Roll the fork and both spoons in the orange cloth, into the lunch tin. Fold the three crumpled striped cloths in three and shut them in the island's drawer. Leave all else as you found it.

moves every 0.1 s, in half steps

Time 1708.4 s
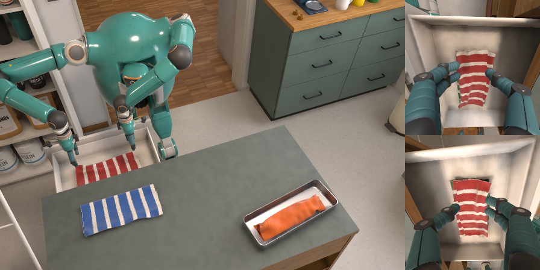C550 R357807477501600497467503594046t500468646i512531647m488531647e293728512 L415807500501600497533497406047t500533645i512469647m488469647e474708522

R551442439 L554444441
R560448433 L563448435
R564460431 L568460432
R566472432 L569472434
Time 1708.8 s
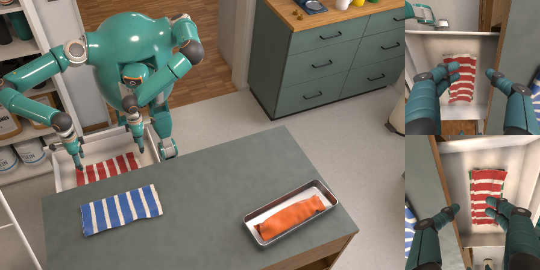C550 R370796463501600497467503594047t500468646i512532647m488531647e303734501 L428796486501600497533497406047t500533645i512469647m488469647e485705524

R572482431e576522440 L573482433e534506506
R578488432 L578488430e529510504
R580492431 L580492429
R579496434 L579496434
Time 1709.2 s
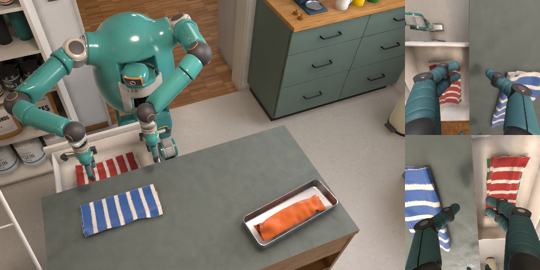C550 R387793448501600498467503594047t500468646i512532647m488531647e321739488 L445793471501600498533498406047t500533645i512469647m488469647e492708525

R571496435 L571494435498500500500
R560500442 L560500442
R551504447 L549504446
R543508449 L543506449
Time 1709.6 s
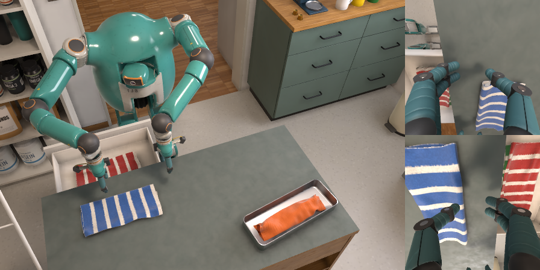C550 R401793436501600498467502594047t500468646i512532647m488531647e340741481 L459793458500600497533498406047t500533645i512469647m488469647e493715524

R538510452 L540510452
R531512461 L531512459
R518510476 L517510474
hold
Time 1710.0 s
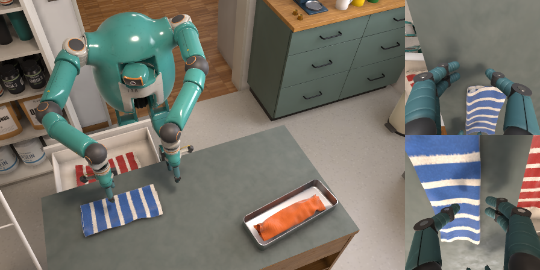C550 R407795427501600497467503594047t500468646i512532647m488531647e351741479 L466795450500600498533498406047t500533645i512469647m488469647e488722521

hold
hold
hold
B500496500
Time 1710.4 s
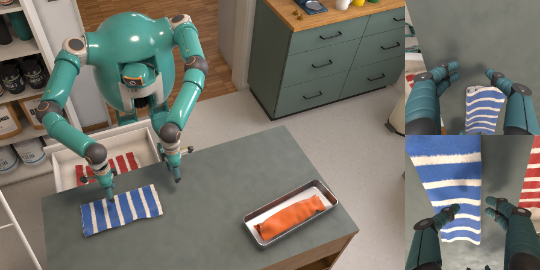C550 R407795427501600497467503594047t500468646i512532647m488531647e351741479 L466795450500600497533497406047t500533645i512469647m488469647e488722521

B500489500
B500481500
B500475499
B499471499
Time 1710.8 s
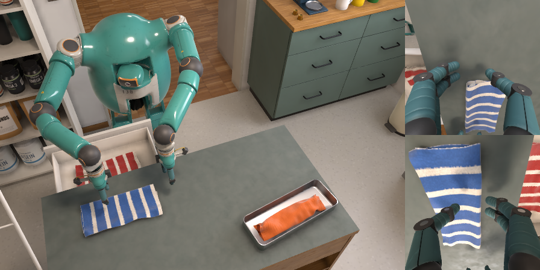C550 R400795425501600497467503594047t500468646i512532647m488531647e344741477 L459795447500600497533497406047t500533645i512469647m488469647e481722519

B499468500
B499468500
B500470500
L500500500 B500475500
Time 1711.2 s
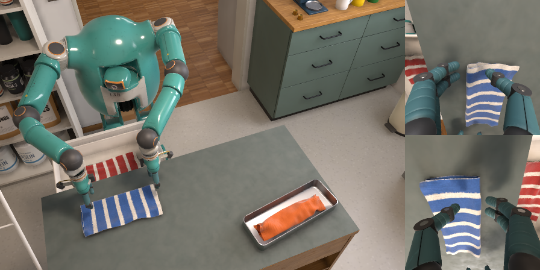C550 R387795420501600497467503594047t500468646i512532647m488531647e331741472 L445795443501600497533497406047t500533645i512469647m488469647e468722514

B500480500
B500487499
hold
hold
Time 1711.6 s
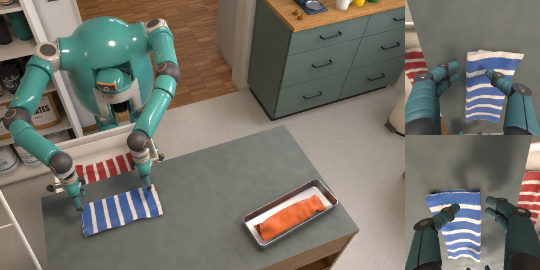C550 R380795418501600497467503594047t500468646i512532647m488531647e325741470 L439795440501600497533497406047t500533645i512469647m488469647e462722512

hold
hold
hold
hold
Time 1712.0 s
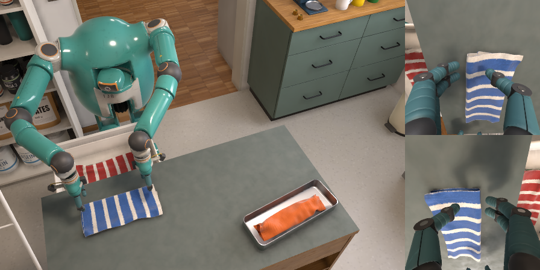C550 R381795418501600497467503594047t500468646i512532647m488531647e325741471 L440795441501600497533497406047t500533645i512469647m488469647e462722512

hold
hold
R501516504 L500516500
R499534506 L500532498
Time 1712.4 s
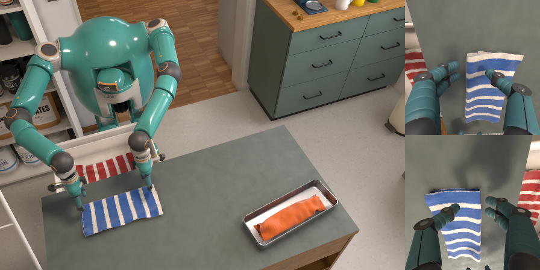C550 R381796419501600497467503594047t500468646i512532647m488531647e325742471 L440796441500600497533497406047t500533645i512469647m488469647e462722512

R499538506 L500536498
R501530504 L500530498
R501526504 L500526500
R500524502 L500524500
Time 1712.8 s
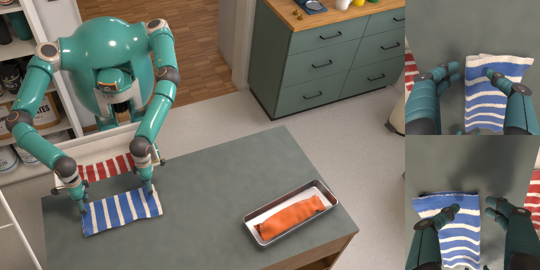C550 R381803420501600497467503594047t500468646i512532647m488531647e324746471 L440803440500600497533497406047t500533645i512469647m488469647e461727512

R500520502 L500520500
R500516502 L500518500
R500508500
hold
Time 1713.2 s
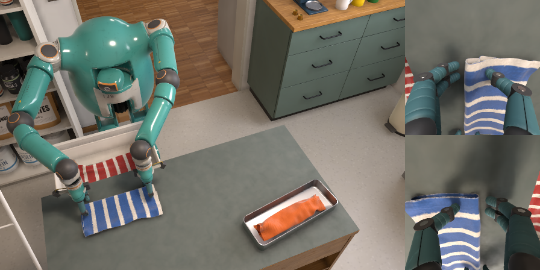C550 R381807420501600497467503594047t500468646i512532647m488531647e325747472 L440807440501600497533497406047t500533645i512469647m488469647e460729511

R500500500500498500500
hold
hold
hold
R500502500 L500504500
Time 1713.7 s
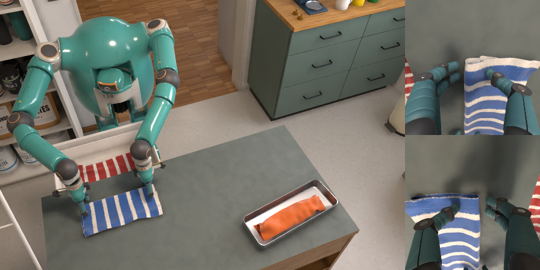C550 R381807420501600497466503594047t500468646i512532647m488531647e325747472 L440807440501600497533497406047t500533645i512469647m488469647e460729511

R500504500 L500506500
R500506500 L500506500
R500506500 L500506500
R500506500 L500506500
